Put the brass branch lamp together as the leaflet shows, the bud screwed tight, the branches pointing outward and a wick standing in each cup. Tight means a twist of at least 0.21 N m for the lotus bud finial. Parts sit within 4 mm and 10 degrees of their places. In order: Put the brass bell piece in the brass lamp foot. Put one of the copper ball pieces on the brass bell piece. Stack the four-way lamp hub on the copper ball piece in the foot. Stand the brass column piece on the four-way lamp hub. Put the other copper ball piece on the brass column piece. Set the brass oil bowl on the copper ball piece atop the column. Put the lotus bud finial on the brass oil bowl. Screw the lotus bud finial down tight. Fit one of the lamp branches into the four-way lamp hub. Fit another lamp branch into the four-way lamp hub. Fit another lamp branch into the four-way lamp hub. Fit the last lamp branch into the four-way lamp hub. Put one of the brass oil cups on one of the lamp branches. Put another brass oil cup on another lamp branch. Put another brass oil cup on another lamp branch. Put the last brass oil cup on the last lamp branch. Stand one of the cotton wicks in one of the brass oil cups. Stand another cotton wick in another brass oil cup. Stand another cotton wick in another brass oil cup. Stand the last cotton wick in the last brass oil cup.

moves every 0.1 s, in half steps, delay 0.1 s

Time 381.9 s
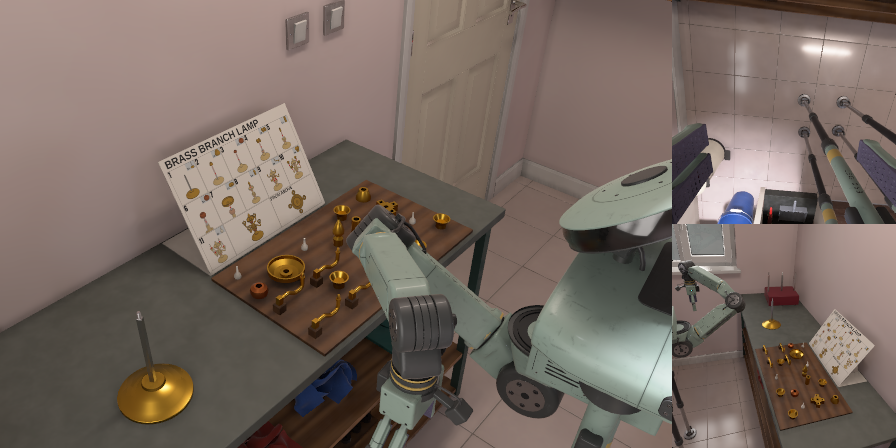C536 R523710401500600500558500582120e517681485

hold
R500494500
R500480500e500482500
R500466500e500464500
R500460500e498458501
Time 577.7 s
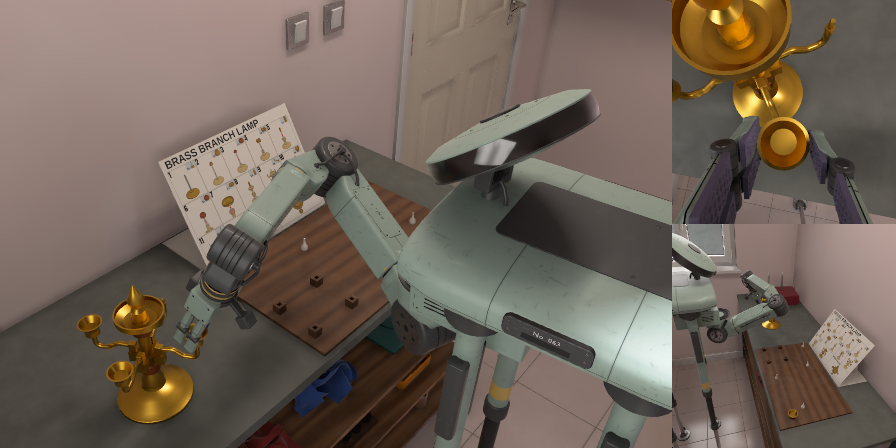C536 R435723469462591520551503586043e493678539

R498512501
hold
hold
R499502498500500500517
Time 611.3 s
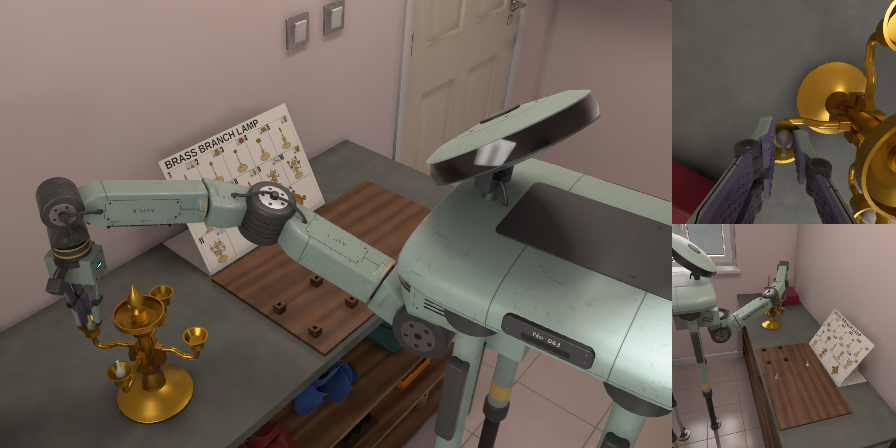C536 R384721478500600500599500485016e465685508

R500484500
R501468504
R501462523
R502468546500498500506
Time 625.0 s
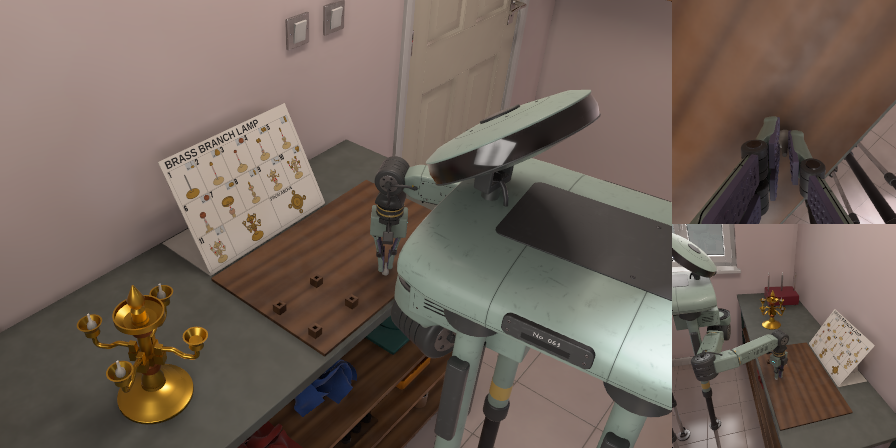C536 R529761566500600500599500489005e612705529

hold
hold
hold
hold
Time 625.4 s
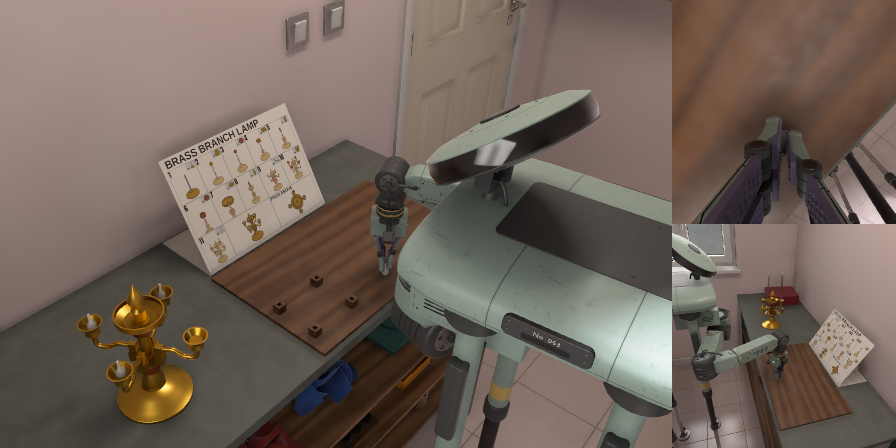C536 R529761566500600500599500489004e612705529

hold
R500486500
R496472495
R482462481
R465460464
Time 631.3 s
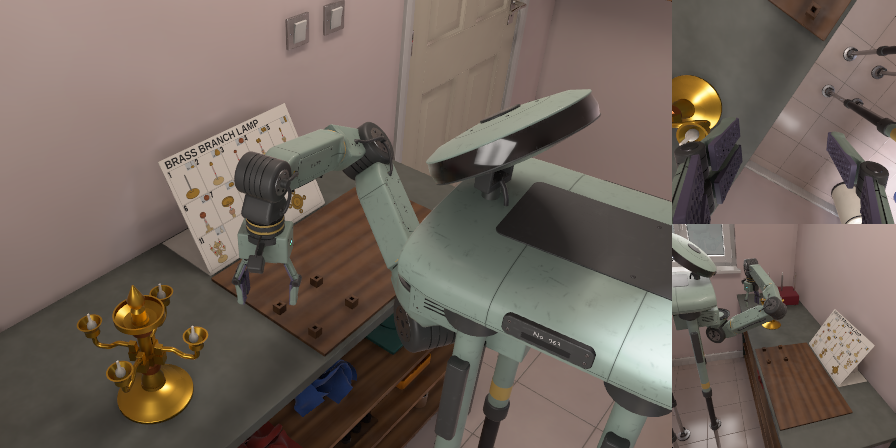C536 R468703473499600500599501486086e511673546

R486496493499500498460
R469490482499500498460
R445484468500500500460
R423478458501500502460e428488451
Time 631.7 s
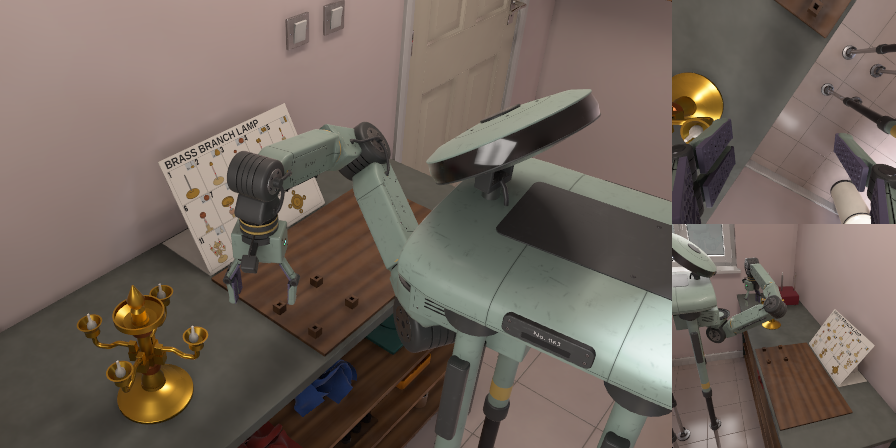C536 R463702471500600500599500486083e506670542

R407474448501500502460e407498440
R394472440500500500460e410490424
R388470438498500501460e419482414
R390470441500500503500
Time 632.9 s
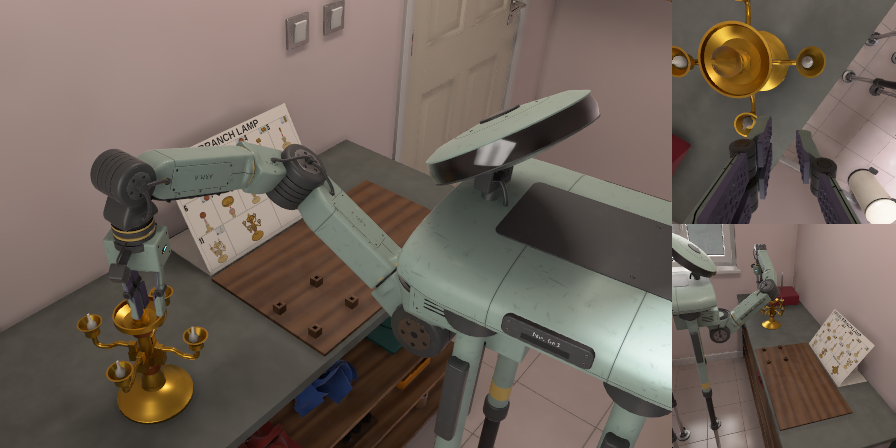C536 R423694458500600500599500485022e482669521

R548568564
R533578545
R517566523
R508546509
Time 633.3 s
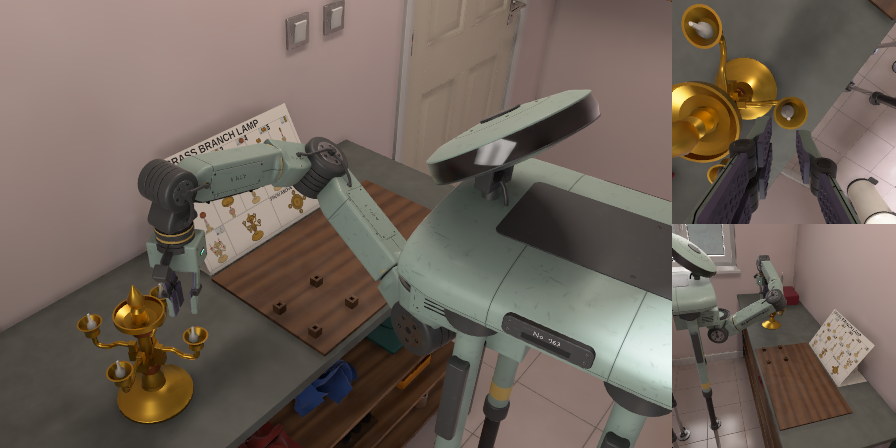C536 R432709470499600500599501485022e490677535

R501520502
R500506500
R500500500
hold
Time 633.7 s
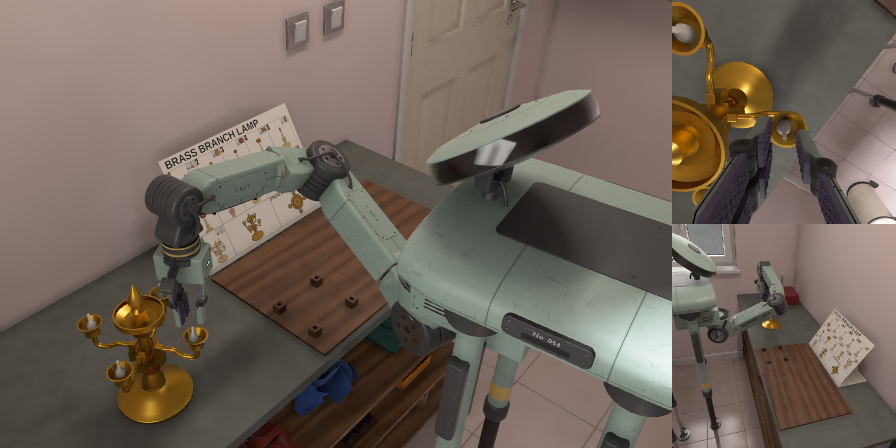C536 R433713471500600500599500485022e490678536

R500502500
R500516500
R501530502
R501534502
R500528500
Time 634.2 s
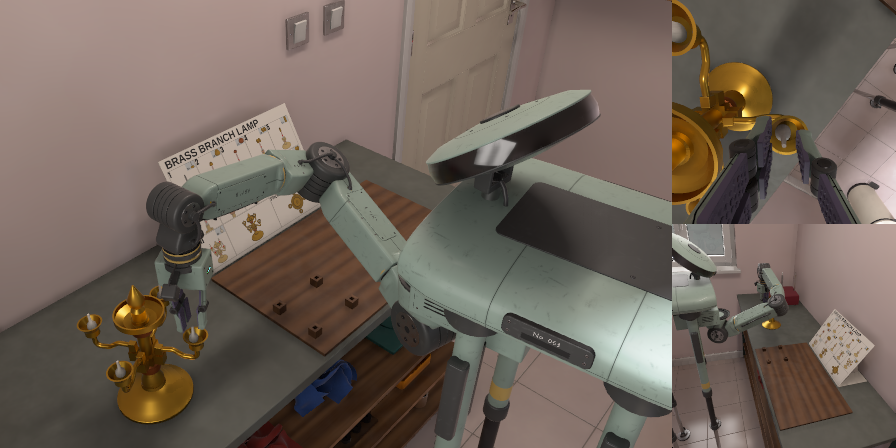C536 R433718471500600500599500485022e490680537

R500516500
hold
hold
R500500500500500500478
hold
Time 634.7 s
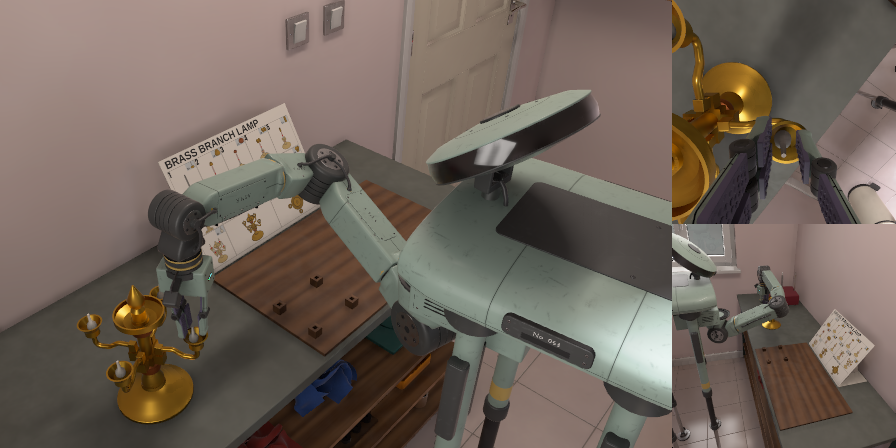C536 R433721471500600500599500485022e489681538

hold
hold
hold
hold
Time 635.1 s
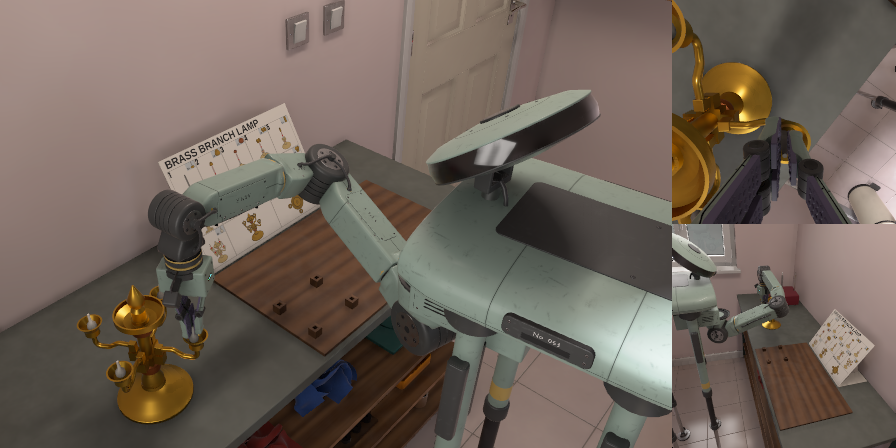C536 R433721471500600500599500485005e489681538

hold
hold
hold
hold
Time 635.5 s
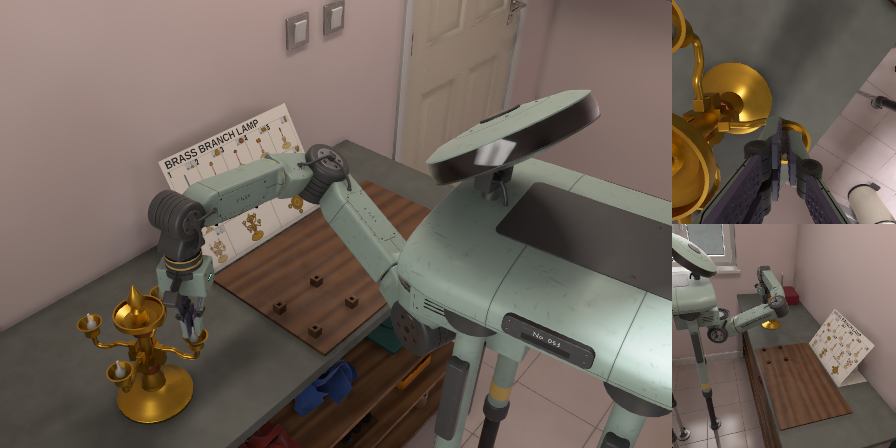C536 R433721471500600500599500485004e489681538

R502500499
R503500497
hold
hold
hold
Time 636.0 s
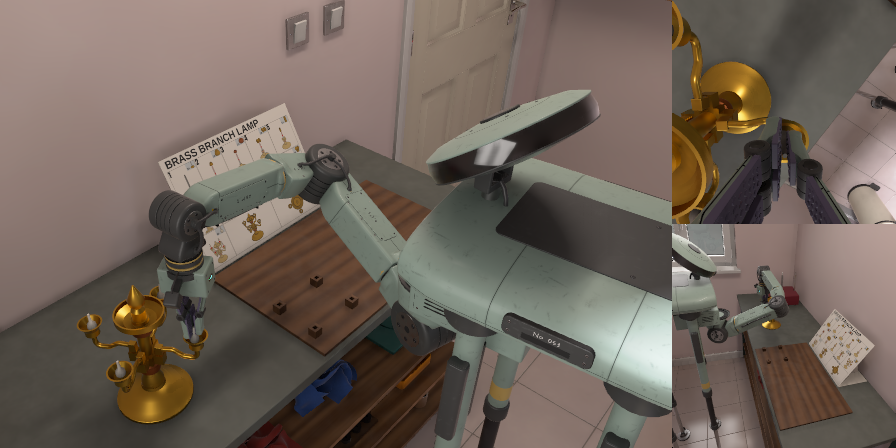C536 R434721471500600500599500485004e490681538

R500500500500500500510
hold
hold
hold
hold
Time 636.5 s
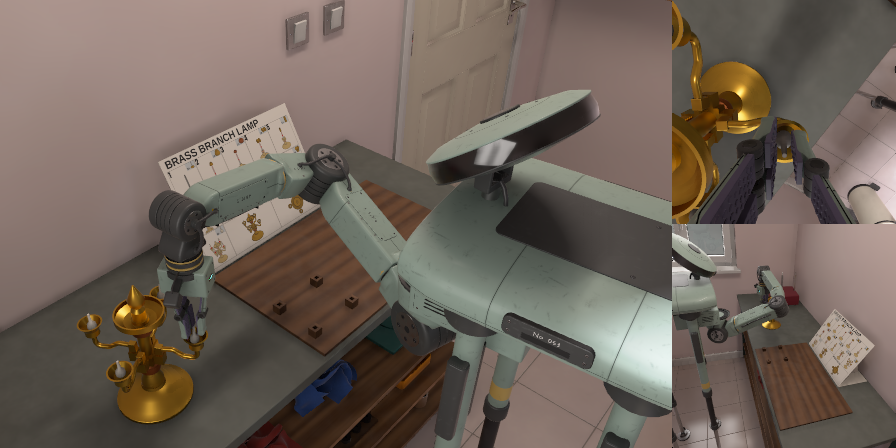C536 R434721471500600500599500485016e490681538

hold
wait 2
R500486500
R501470502
R508452501
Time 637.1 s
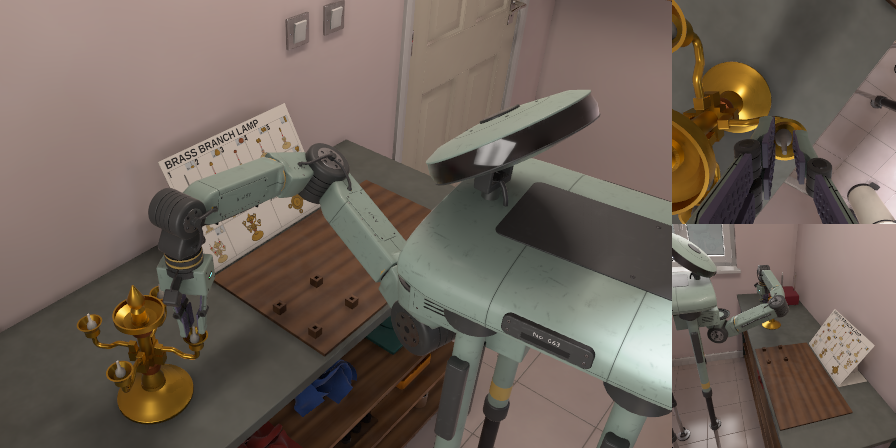C536 R434717471500600500599500485016e490680537

R521440500500500500540
R545442504500500500540
R569456504500500500540
R592474506500500500540
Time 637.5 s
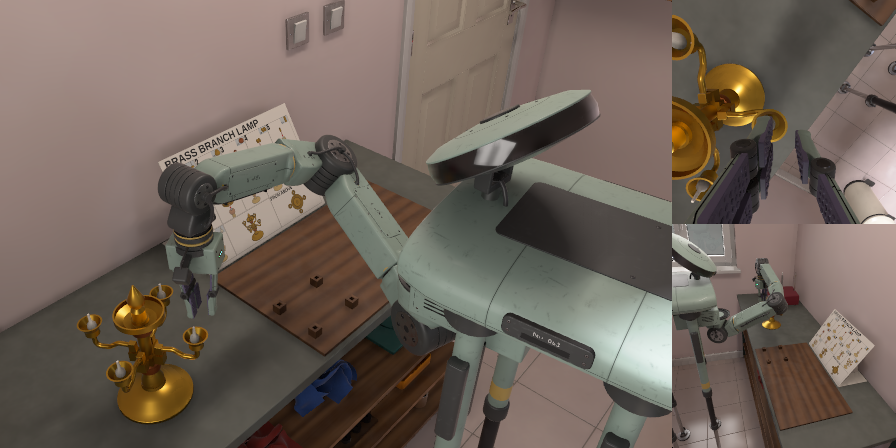C536 R443706471499600500599501485028e496675539

R605486506502500499540
R597494507500500497540
R583496506500500497540
R561496504499500498536
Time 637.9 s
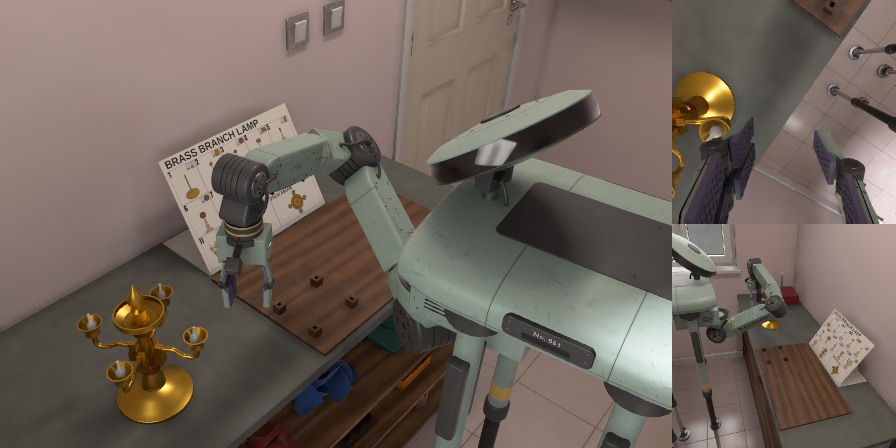C536 R463704473499600501599501486063e507674545

R539496503
R518498503
R506500500500500497500
hold
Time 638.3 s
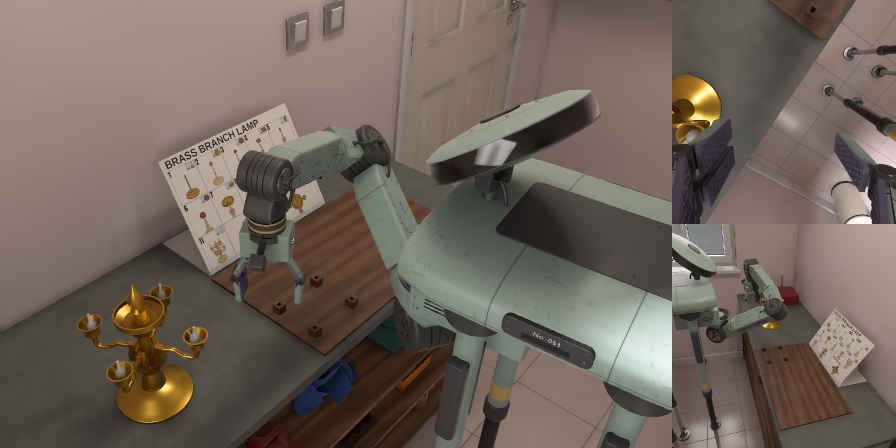C536 R468703474499600500599501486090e510674547

hold
hold
hold
hold
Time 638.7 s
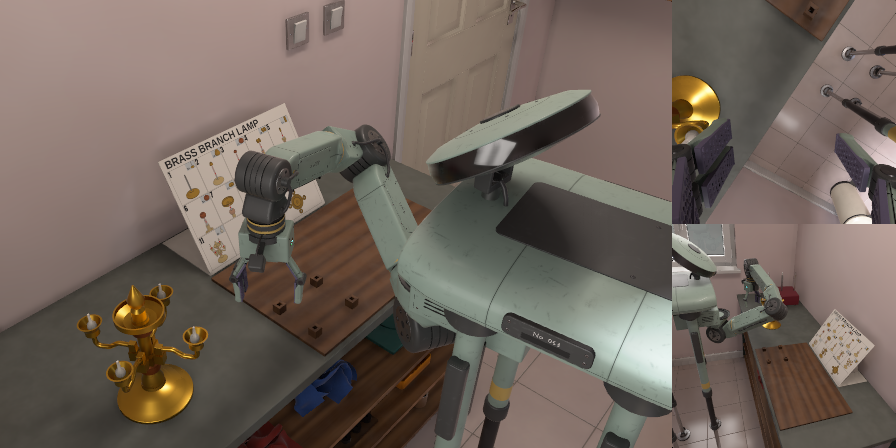C536 R468703473500600500599500485090e510674547

hold
hold
hold
hold
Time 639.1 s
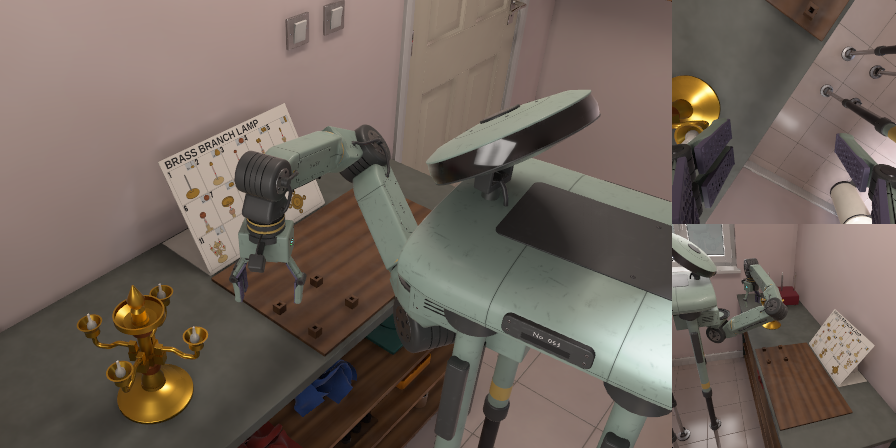C536 R468703473500600500599500485090e510674547

done
